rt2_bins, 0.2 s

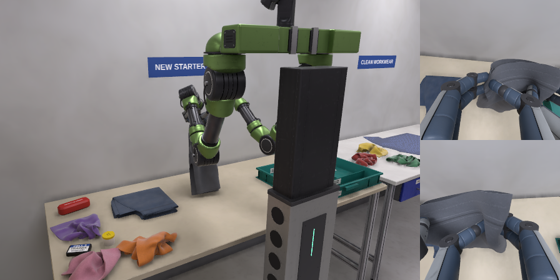R 680 -57 427, 67 9 -74, 6 -100 -6, 1, tips 0 -8 141, 12 9 144, -12 11 144. L 679 46 454, 68 -6 -73, -4 -100 5, 0, tips 0 6 140, 12 -10 144, -12 -10 144. Base. Camera -804 817 815, 82 -50 -28, -52 -86 0

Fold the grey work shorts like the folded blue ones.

0 114 128 115 128 137 128 255 128 128 128 128 128 128 128 128 128 114 128 114 128 137 128 255 128 128 128 128 128 128 128 128 128 128 128 128
